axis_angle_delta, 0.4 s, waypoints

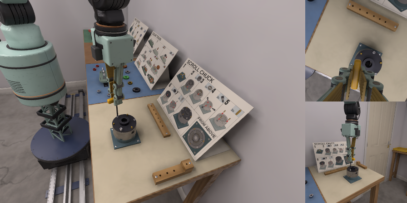R -227 -691 1058, 0 0 -100, -59 -81 0, 14. Base. Camera -640 -920 1419, 77 15 -62, 27 -96 9

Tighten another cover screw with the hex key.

position: 0.1 0.1 0.0; rotation: 0.00 0.00 1.00 38.8; gripper: 1.1
base: 0.0 0.0 0.0
